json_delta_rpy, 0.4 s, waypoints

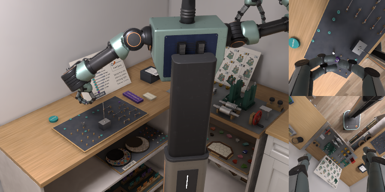R 284 -394 1471, 0 0 -100, 0 100 0, 126, tips 0 -75 146, 12 74 147, -12 74 147. L 344 495 989, 0 1 -100, -38 -92 -1, 3, tips 0 12 130, 12 -11 131, -12 -6 129. Base. Camera -1352 357 2066, 85 -10 -52, -12 -99 0

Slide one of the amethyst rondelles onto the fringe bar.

{"right": {"position": {"x": 0.1, "y": -0.2, "z": 0.1}, "rotation": {"roll": 0.1, "pitch": 0.0, "yaw": 0.0}}, "left": {"position": {"x": -38.6, "y": -92.9, "z": 35.2}, "rotation": {"roll": -0.5, "pitch": 0.1, "yaw": 0.0}, "grip": 0.00, "thumb": {"thumb_x": 0.0, "thumb_y": -2.9, "thumb_z": -1.6}, "index": {"index_x": 0.0, "index_y": 3.9, "index_z": -1.9}, "middle": {"middle_x": 0.0, "middle_y": -0.3, "middle_z": 0.2}}, "base": {"forward": -0.1, "left": 0.0, "turn_left": 0.0}}
